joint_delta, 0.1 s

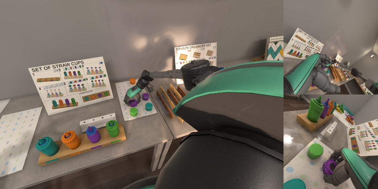R joints 61 56 -91 52 137 -54 -93, 491 -400 23, -1 0 -100, 45 89 -1, 50, tips 16 15 124, 21 78 125, 3 80 126, -13 74 121, -28 75 109. L joints 44 47 -32 80 142 -77 10, 465 155 388, -60 -80 -4, -80 60 0, 82, tips 15 2 125, 21 -95 125, 4 -95 125, -12 -96 122, -27 -96 106. Torso joints 389. Base. Head -44 42. Camera 66 -58 613, 52 -52 -68, -70 -72 1

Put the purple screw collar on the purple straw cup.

R515521499533485499523485t501522496i499488498m500491499r500498500l500500500 L499501500501500500500499t500499500i500500500m500500500r500500500l500500500 B500500500 E501500
